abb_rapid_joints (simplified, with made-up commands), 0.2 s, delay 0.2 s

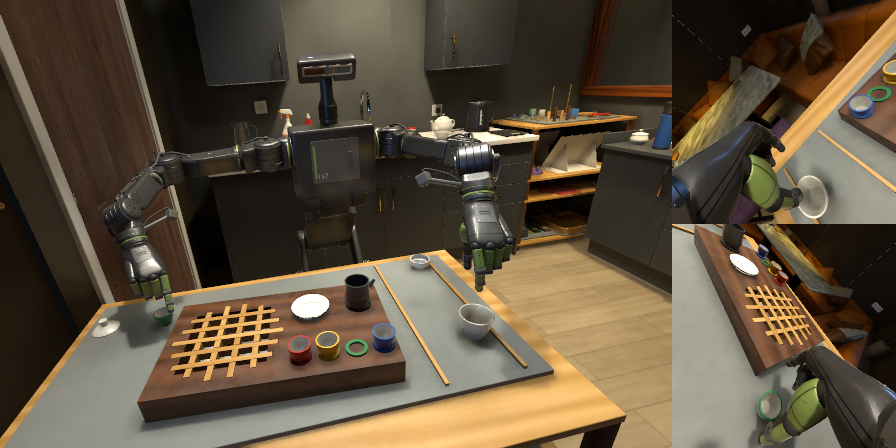R joints 82 88 -90 84 116 -52 -43, 446 -512 89, 0 1 -100, 87 48 1, 68, tips 15 -10 124, 15 103 124, 6 44 74, -10 40 66, -22 39 60. L joints 89 22 -77 54 72 -65 17, 696 143 180, -1 0 -100, -96 26 1, 38, tips 15 -10 124, 15 -83 126, 6 -43 74, -10 -40 66, -21 -39 60. Torso joints 354. Base. Camera 1191 -202 536, -91 15 -39, 20 98 -7
T_ROB_R: MoveAbsJ [81.8,87.8,-90.1,84.0,115.5,-51.8,-43.2], v10, fine, tool0;
T_ROB_R: g_MoveTo 68.2;
T_ROB_R: Set_thumb [15.3,-9.7,123.6];
T_ROB_R: Set_index [14.8,103.3,124.5];
T_ROB_R: Set_middle [6.5,43.6,74.0];
T_ROB_R: Set_ring [-9.8,40.2,65.9];
T_ROB_R: Set_little [-21.6,38.6,59.8];
T_ROB_L: MoveAbsJ [89.1,21.9,-77.2,53.8,71.6,-64.6,17.3], v10, fine, tool0;
T_ROB_L: g_MoveTo 38.4;
T_ROB_L: Set_thumb [14.7,-9.7,124.5];
T_ROB_L: Set_index [14.8,-83.0,125.6];
T_ROB_L: Set_middle [6.4,-43.3,74.2];
T_ROB_L: Set_ring [-10.1,-40.1,66.1];
T_ROB_L: Set_little [-21.1,-39.3,59.5];
Set_torso [353.8];
Set_base [0.0,0.0,0.0];

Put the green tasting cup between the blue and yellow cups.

T_ROB_R: MoveAbsJ [79.1,87.4,-91.3,80.6,119.5,-50.2,-49.5], v80, fine, tool0;
T_ROB_R: g_MoveTo 68.4;
T_ROB_R: Set_thumb [15.3,-10.4,123.5];
T_ROB_R: Set_middle [5.7,43.1,73.9];
T_ROB_R: Set_ring [-9.8,40.1,65.9];
T_ROB_R: Set_little [-21.4,38.6,59.8];
T_ROB_L: g_MoveTo 39.0;
T_ROB_L: Set_thumb [14.7,-9.8,124.5];
T_ROB_L: Set_index [14.8,-83.7,125.5];
T_ROB_L: Set_middle [6.4,-43.7,73.8];
T_ROB_L: Set_ring [-10.1,-40.0,65.8];
T_ROB_L: Set_little [-21.2,-39.4,59.0];
Set_base [0.0,0.1,0.0];
